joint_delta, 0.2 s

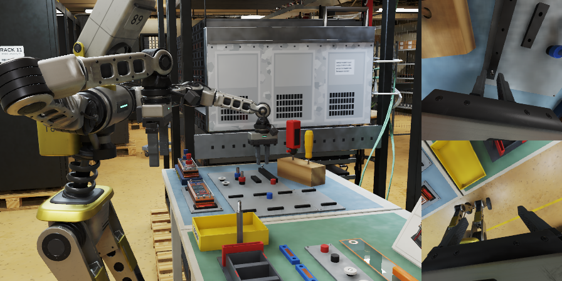R joints -8 104 32 134 -63 96 -129, 273 -297 230, 0 0 -100, 0 -100 0, 110. L joints 94 45 -115 50 -73 75 -74, 552 431 48, 0 0 -100, -97 -25 0, 24. Torso joints 431. Base. Camera 450 -1207 424, -6 98 -17, 100 6 -2

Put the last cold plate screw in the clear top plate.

L489497501495500491498500 B500500500
